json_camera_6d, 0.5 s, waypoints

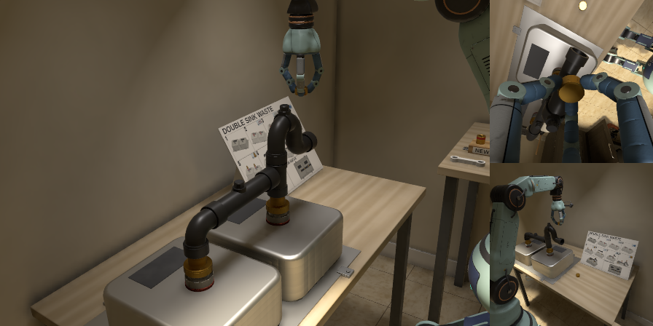R 141 -186 1184, 5 92 39, 78 21 -59, 25, tips 0 -21 146, 18 10 146, -17 10 146. Base. Camera 725, -5 -92 -39
{"arm": {"position": [0.141, -0.186, 1.184], "rotation": [0.627, -0.332, 0.705, 0.778, 0.212, -0.592], "gripper": 0.025, "thumb": [0.000, -0.021, 0.146], "index": [0.018, 0.010, 0.146], "middle": [-0.017, 0.010, 0.146]}, "base": [0.000, 0.000, 0.000]}

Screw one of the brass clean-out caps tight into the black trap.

{"arm": {"position": [0.092, -0.173, 1.096], "rotation": [0.489, -0.357, 0.796, 0.871, 0.155, -0.465], "gripper": 0.010, "thumb": [0.000, -0.004, 0.137], "index": [-0.004, -0.002, 0.133], "middle": [0.005, -0.004, 0.132]}, "base": [0.000, 0.000, 0.000]}
